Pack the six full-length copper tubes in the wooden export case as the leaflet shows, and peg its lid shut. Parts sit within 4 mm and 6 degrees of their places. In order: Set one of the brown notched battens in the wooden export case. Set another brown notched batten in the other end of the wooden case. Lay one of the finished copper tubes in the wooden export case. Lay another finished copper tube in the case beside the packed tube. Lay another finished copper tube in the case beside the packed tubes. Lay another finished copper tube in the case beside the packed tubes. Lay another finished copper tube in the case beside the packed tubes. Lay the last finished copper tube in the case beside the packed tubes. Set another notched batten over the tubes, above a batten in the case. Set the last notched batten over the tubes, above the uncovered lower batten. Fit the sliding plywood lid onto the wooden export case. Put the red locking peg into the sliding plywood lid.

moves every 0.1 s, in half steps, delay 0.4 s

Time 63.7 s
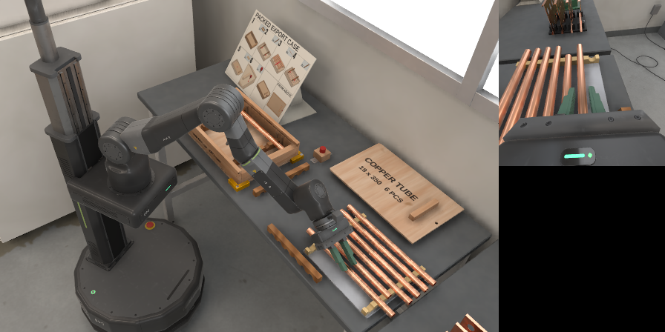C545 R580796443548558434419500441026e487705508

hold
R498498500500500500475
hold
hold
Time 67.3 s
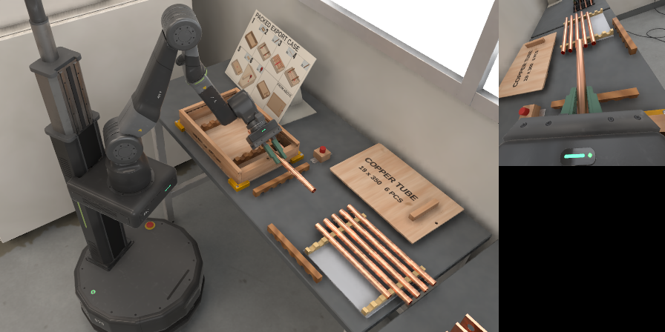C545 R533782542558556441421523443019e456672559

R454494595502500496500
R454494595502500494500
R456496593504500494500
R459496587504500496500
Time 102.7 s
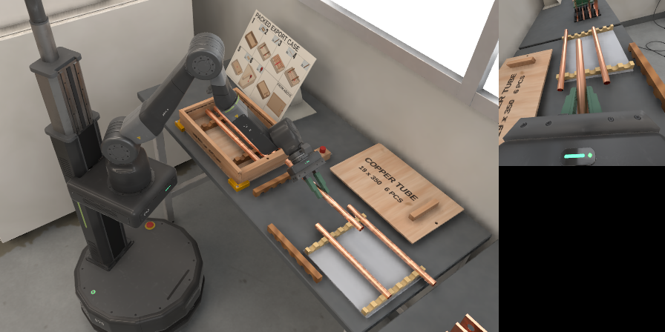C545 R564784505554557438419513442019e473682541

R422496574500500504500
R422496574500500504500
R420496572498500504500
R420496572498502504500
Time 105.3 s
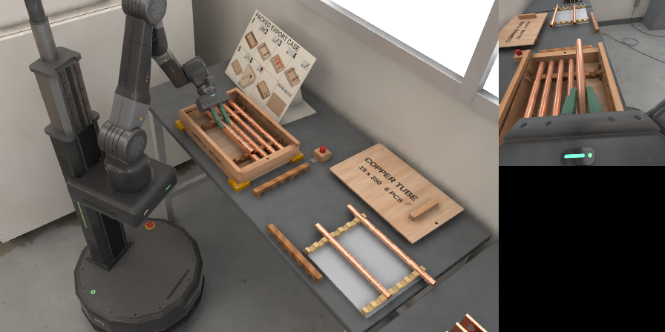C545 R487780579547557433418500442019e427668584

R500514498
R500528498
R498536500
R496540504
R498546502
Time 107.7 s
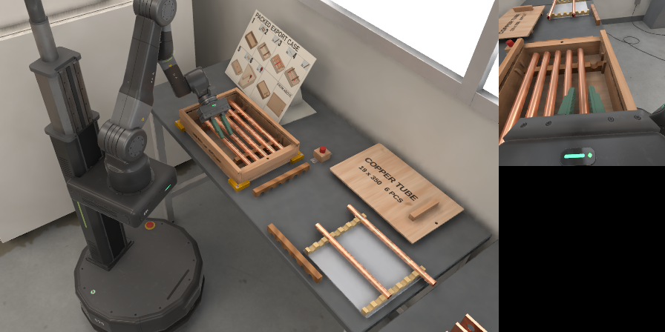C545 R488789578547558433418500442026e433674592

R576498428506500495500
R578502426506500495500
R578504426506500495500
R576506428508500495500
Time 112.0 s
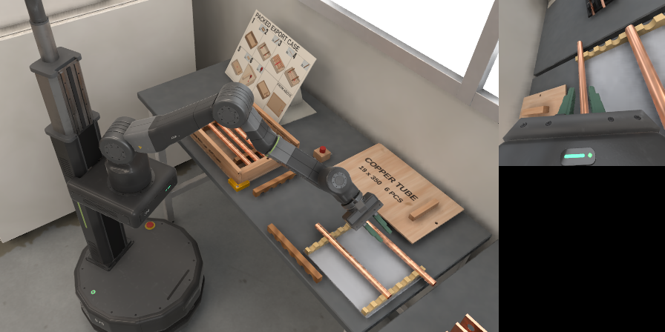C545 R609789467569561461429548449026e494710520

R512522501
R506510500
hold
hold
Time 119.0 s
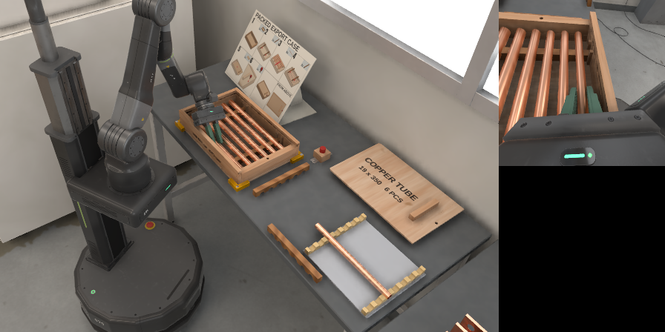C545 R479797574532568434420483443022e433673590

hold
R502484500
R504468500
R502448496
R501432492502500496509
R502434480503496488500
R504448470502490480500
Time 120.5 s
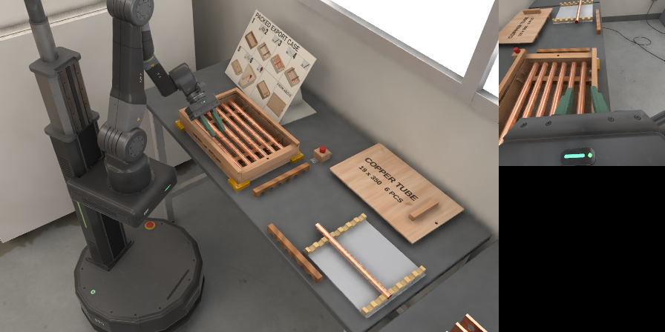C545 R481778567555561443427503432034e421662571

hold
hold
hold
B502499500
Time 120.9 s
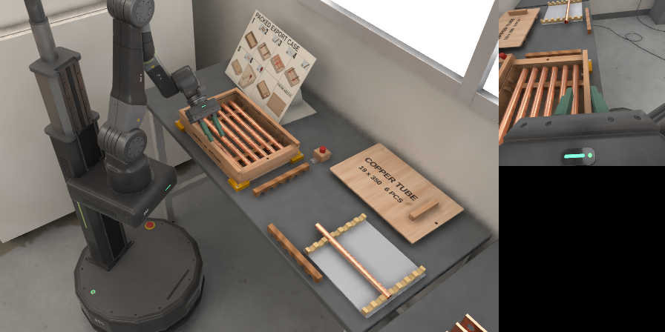C545 R480779562547563438420501440034e421662569

B507496500
B514492500
B522487500
B529483499
B536479499
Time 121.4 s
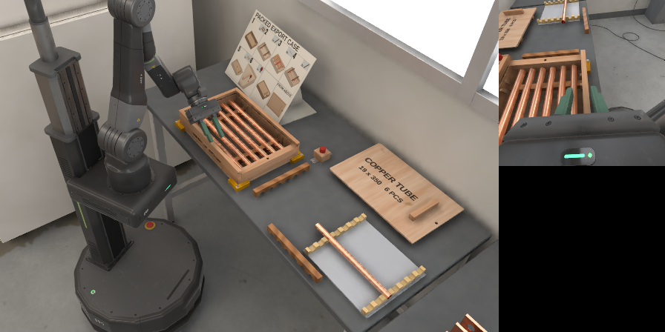C545 R480779561546563438419500441034e422662568

B542475499
B547472499
B551470499
B555468499
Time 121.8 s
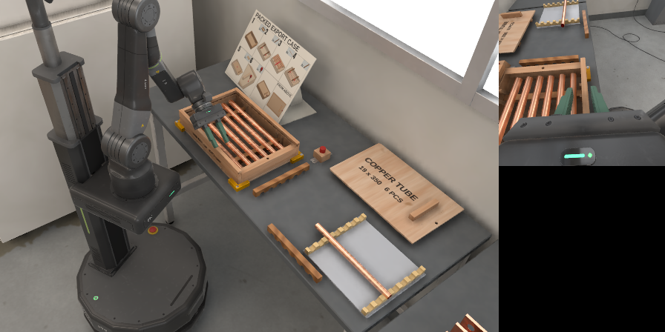C545 R486779550546563438419500441034e430662556

B558466499
B559465499
B560465499
B560465499
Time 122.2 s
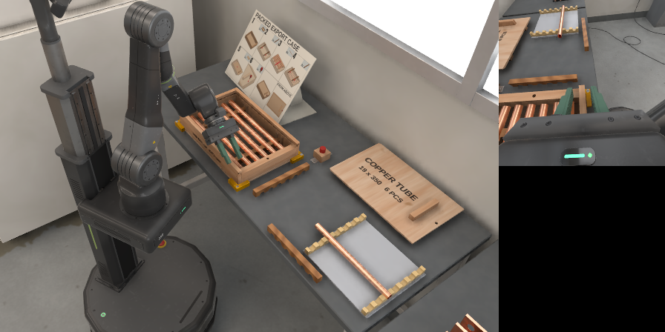C545 R497779532546563437419500441034e440662540

B559466499
B557467499
B554468499
B550470499
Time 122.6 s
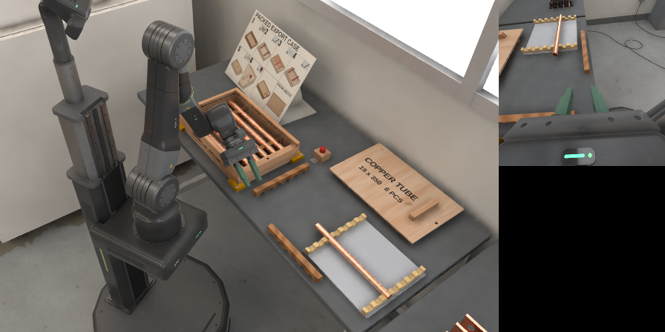C545 R513779507546563437419500441034e455662515

B545473499
B540477499
B534481499
B527484499
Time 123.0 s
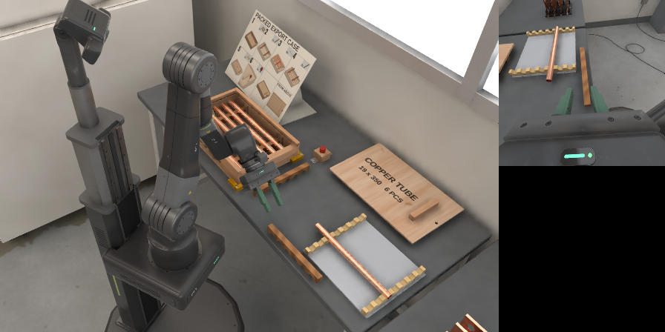C545 R529780482545563437419500442034e471662490

B520488500
B512493500
hold
hold
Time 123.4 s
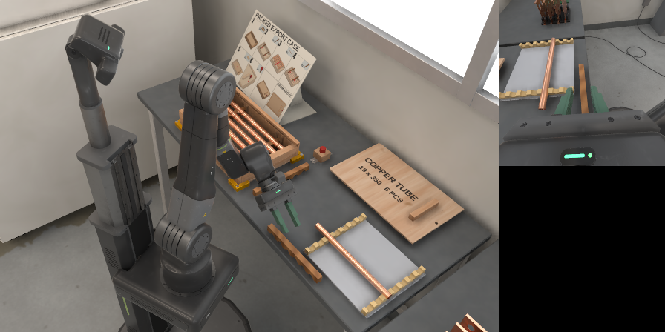C545 R541780462545563437419500442034e483662470

hold
hold
hold
E502500
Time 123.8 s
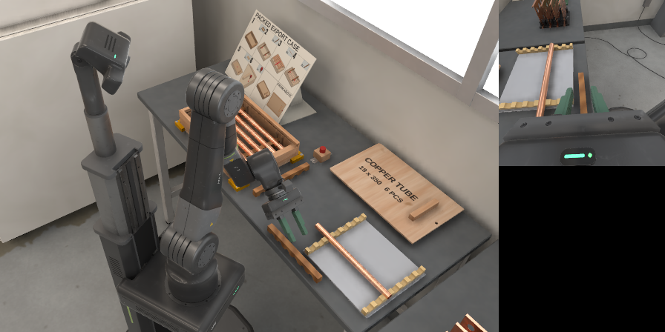C545 R543780458545563437419500442034e485662467

E518500
E547500
E582500
E610500
E625500
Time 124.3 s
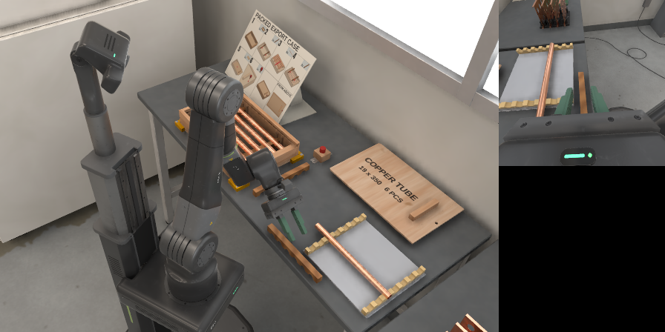C545 R543779459545563437419500442034e485662467

E622500
E602500
E568500
hold
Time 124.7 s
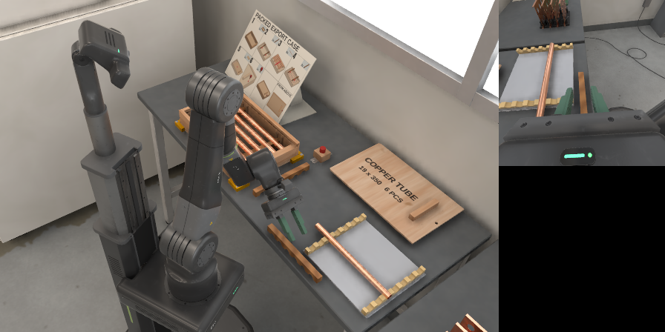C545 R543779458545563437419500442034e485662467

hold
hold
hold
hold
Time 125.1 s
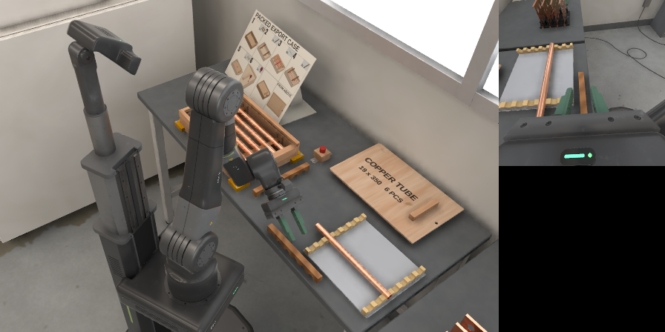C545 R543779458545563437419500442034e485662467

hold
R500516497
R502534496
R506550495
R508560494500498500500
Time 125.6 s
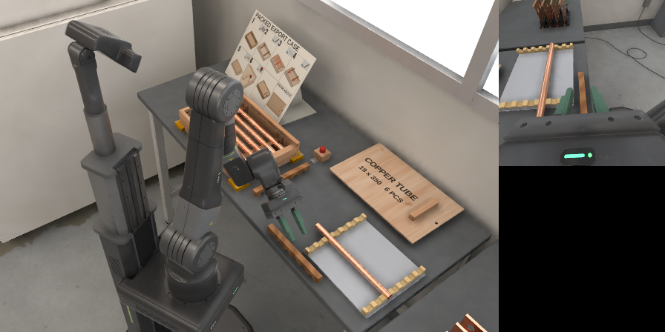C545 R543779458545563437419500442034e485662467

R508556491
R508544488
R510534484
R510530481
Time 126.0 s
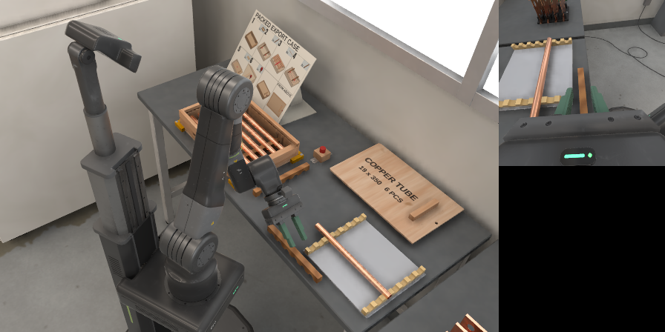C545 R544788458545563437419500442034e490665473

R511526483
R510522487
R504512492
hold
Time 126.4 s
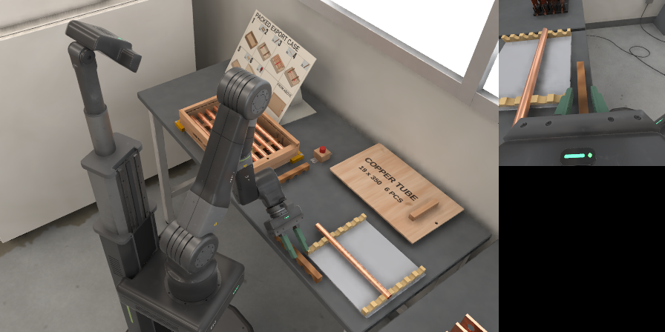C545 R546797455546563437419500441034e501671482

hold
R500498500500500500466
hold
hold
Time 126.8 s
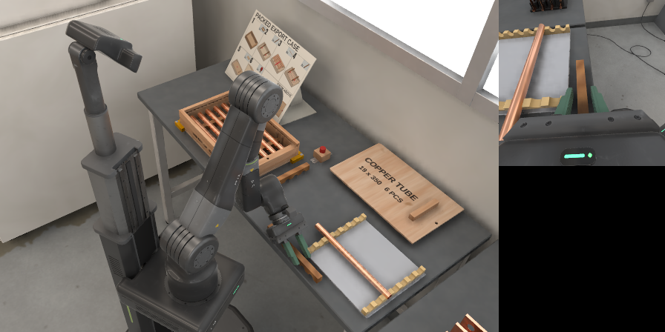C545 R547801453546563437419500441034e508675483

hold
hold
hold
hold
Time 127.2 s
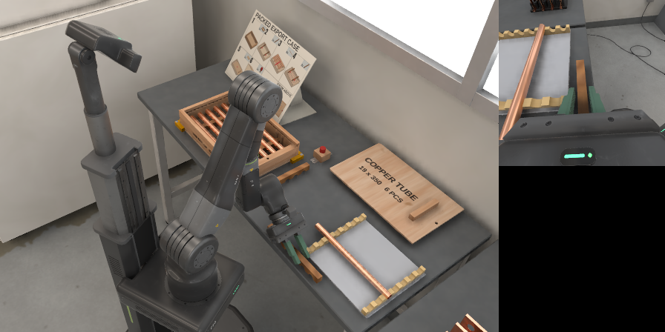C545 R547801453546563437419500441018e508675483

hold
R499482498
R498462501
R493436516500494500500
R486420536500488500500
R476428562500482500500
R470446583500478500500
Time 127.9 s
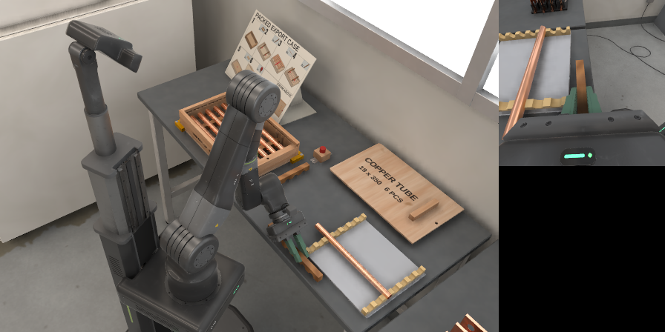C545 R547798453546563437419500441017e506674482

R468468595498474501500
R467482601500472503500
R466490605501472502500
R464494603501472502500
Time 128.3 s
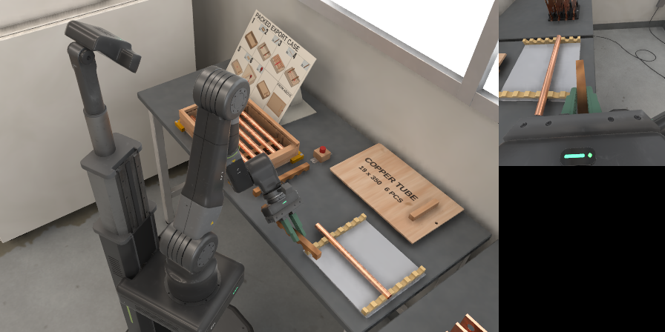C545 R544784464552563443426500433017e489664472

R464496603501470502500
R466494605501470502500
R464494606501472502500
R463496605501472502500
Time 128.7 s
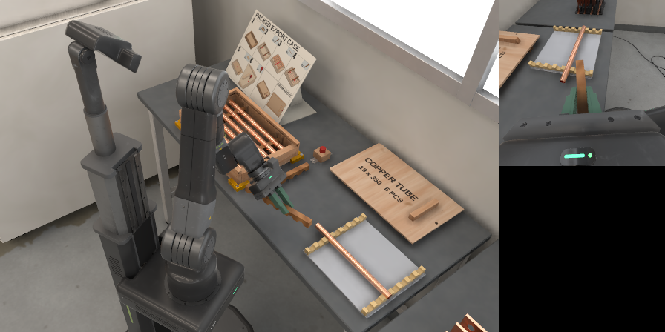C545 R536779486562563454441499419017e478663473

R463496605501470502500
R464494603501470502500
R464494603501470502500
R463494605501470502500
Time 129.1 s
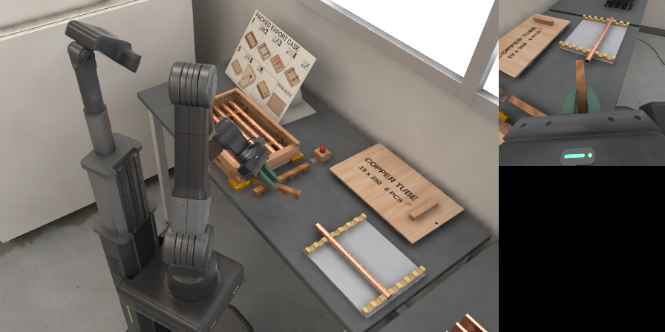C545 R528778509570564469460499408017e472664479

R463494605501470502500
R463494605501470502500
R463494605501470502500
R463494605501472502500
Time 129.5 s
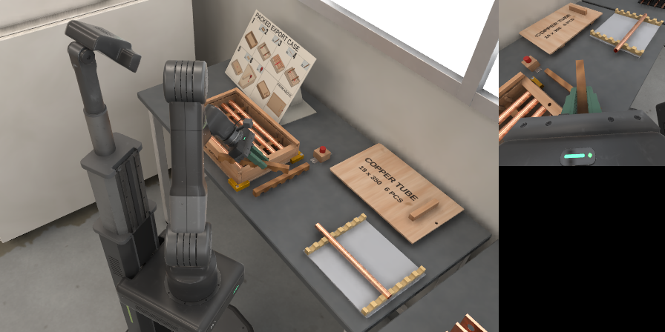C545 R520777532575565485481499402017e467667485

R461494603501472502500
R460494604501470502500
R460492604501470502500
R461492603501470502500
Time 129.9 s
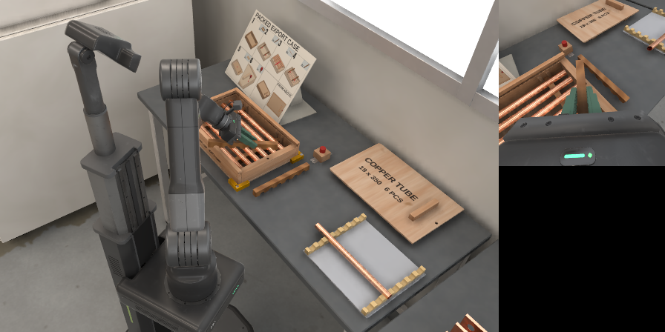C545 R511776556575566501503499400017e463670492

R461492603501470502500
R460494604501470502500
R459494603501470502500
R460498602503470500500
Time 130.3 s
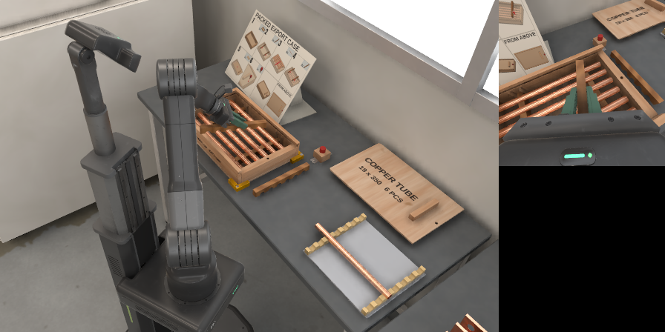C545 R502774579573566517524499403017e460675499

R463506596503472500500
R467516585501476502500
R477522556501482502500
R489522527
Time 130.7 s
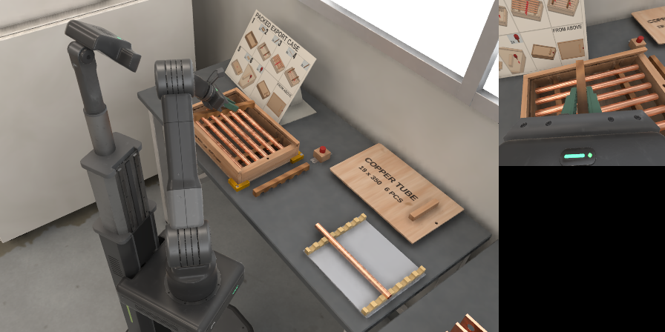C545 R493773602567567533545499411017e457681507

R498512507500496500500
hold
hold
hold
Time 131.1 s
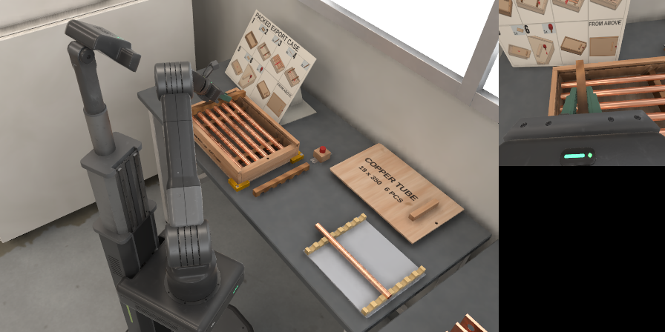C545 R487777618561567543558500419017e455688515

hold
hold
hold
R503496497
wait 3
R504506492503502500500
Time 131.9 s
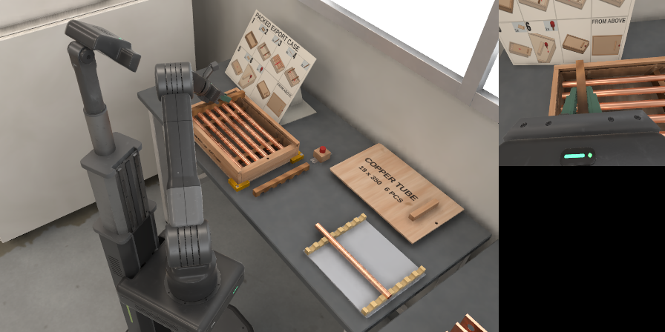C545 R487778618560567543559500419017e455689517

R505514488
R507516489
R503514495
R504512499
R507508502
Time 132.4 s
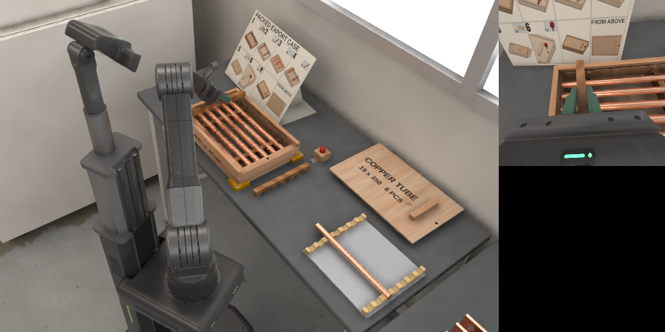C545 R487779618560567543558500419017e455689517

R507504502502500496500
R502504499505500493500
R499506496505500493500
R499508496
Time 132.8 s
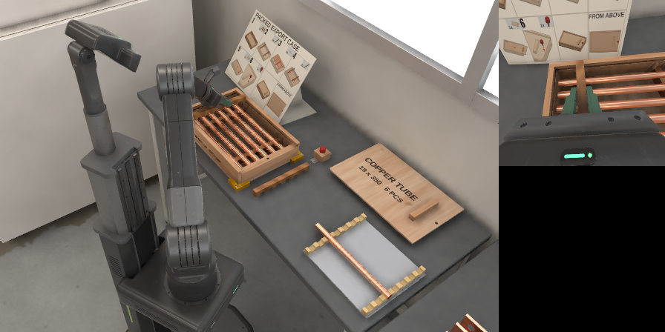C545 R488783617560567543558500419017e456690518

R499514496502500499500
R500522497
R500526497
R500526497
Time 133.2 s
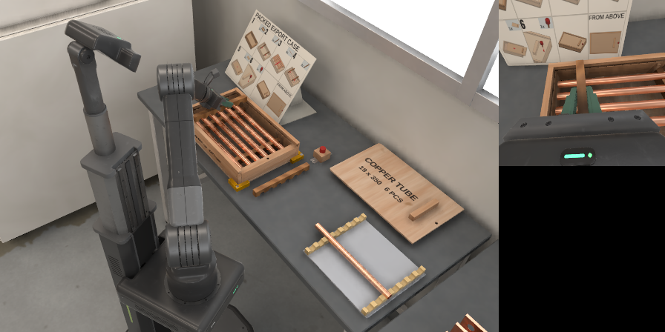C545 R489784618563563545558500419017e456691519

R500524497
R502518496500500500511
hold
R500502497
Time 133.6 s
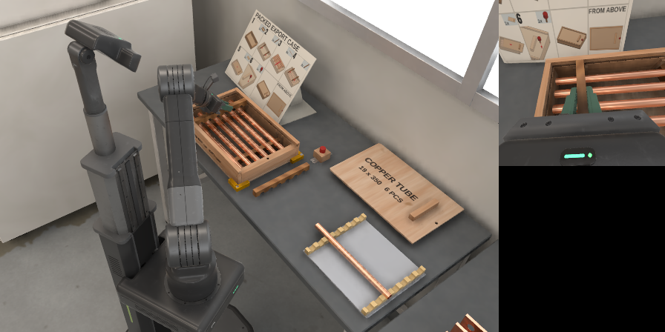C545 R489788618563563545558500418017e456694521

R500500497
hold
hold
hold
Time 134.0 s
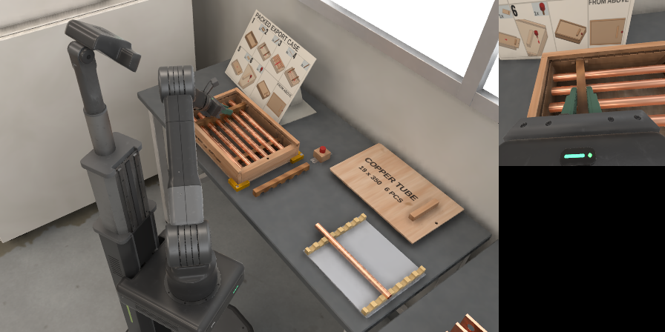C545 R489792618564563545558500418017e456696523

hold
R500482497
R500464494502500499506
R490452479505500493500
R481454461507500489500
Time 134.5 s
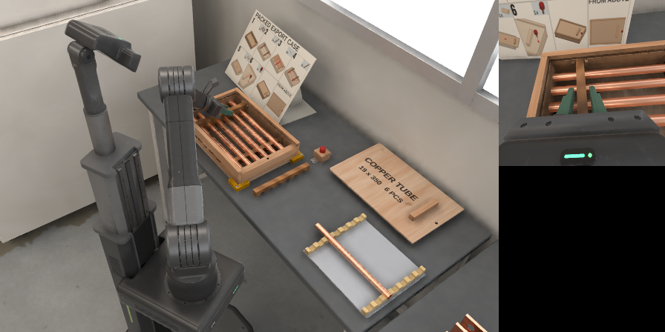C545 R489793617563563545558500418028e456696523

R479468460508500491500
R484484469506500492500
R493496482503500495500
hold
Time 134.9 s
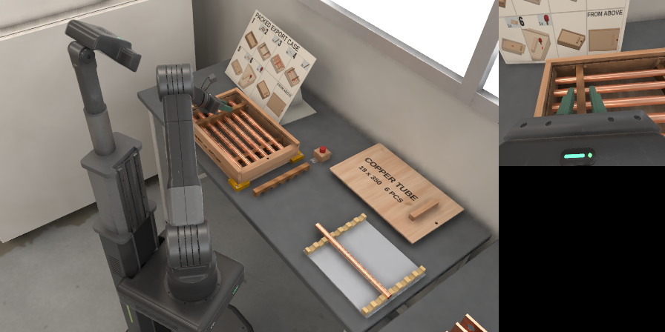C545 R487785615565560546558500418028e455692520

hold
hold
hold
hold
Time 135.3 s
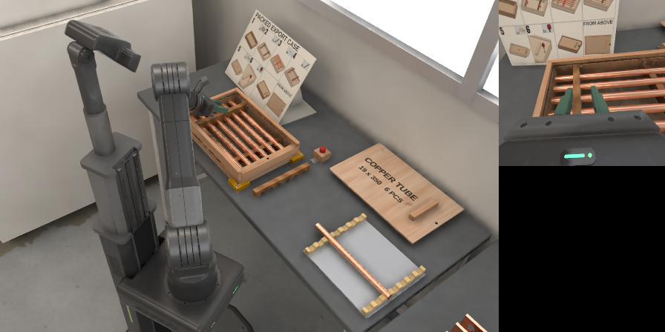C545 R484782610568555549558500419034e453688515

B502499500
B509496500
B518491500
R503496495 B528487500
B536483501
B544479501
B550476501
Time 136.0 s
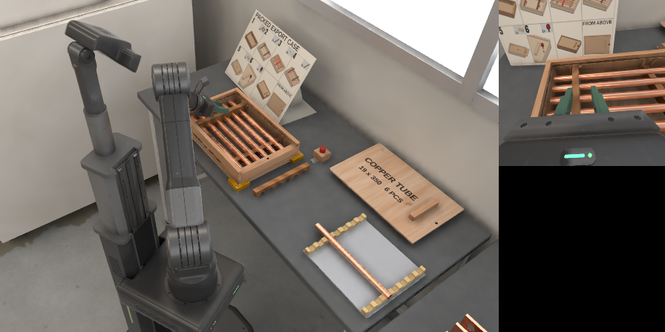C545 R485783609568555549558500419034e454688514

B555474500
B558473500
B561472501
B561471501
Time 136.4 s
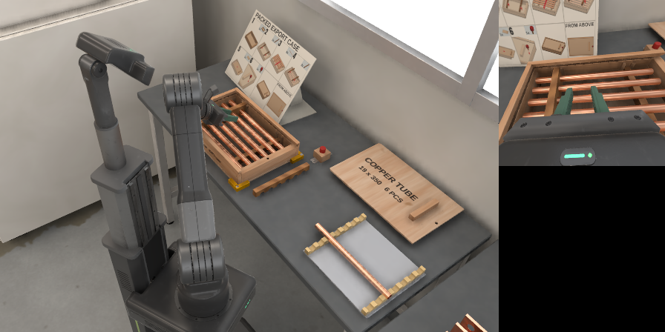C545 R496782593568555549558500419034e468688495

B559472501
B556473501
B552475501
B547478500
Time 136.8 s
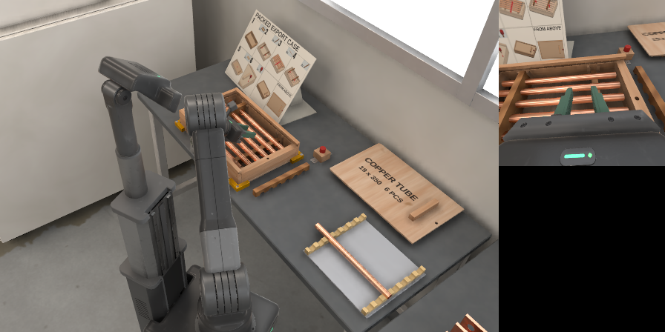C545 R513782570568555549558500419034e485688473

B539482500
B531485500
B522489501
B513494501
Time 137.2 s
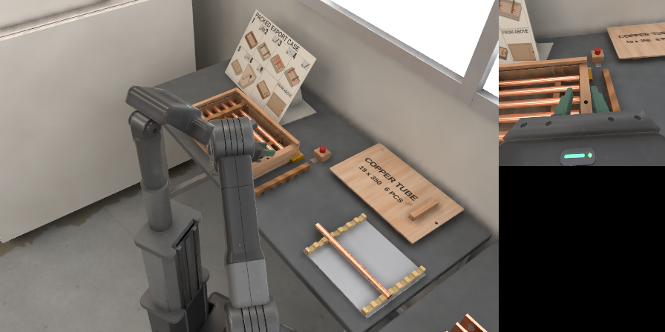C545 R527782551568555549559500419034e496688457

hold
hold
hold
hold
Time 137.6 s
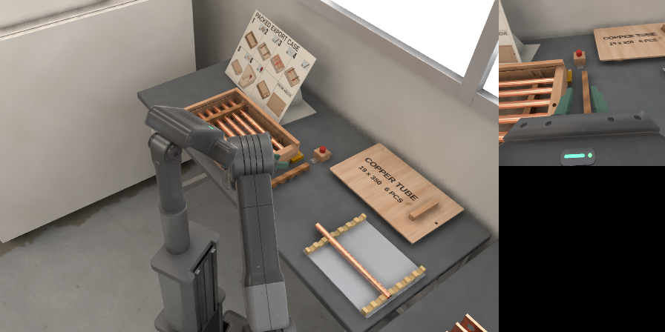C545 R536782538568555549559500419034e506688444

hold
hold
hold
R506512501
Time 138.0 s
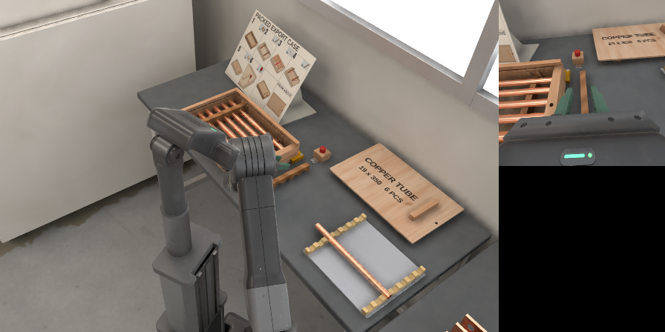C545 R536783538568555549559500419034e506688443

R511526504
R516542507
R518548509500502500500
R516544510
R516534510
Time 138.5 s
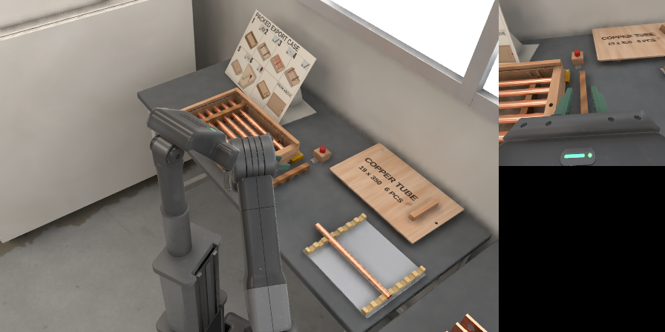C545 R537783538568555549559500419034e506689444

R518530509
R518528509
R514522507
R511518504
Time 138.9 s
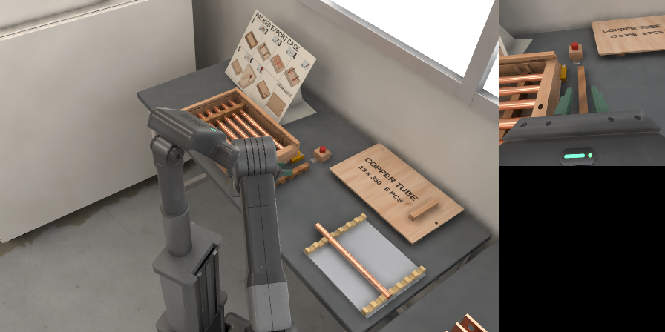C545 R541794541568555548558500418034e508696451

R508510501
hold
hold
R500498497500500500466
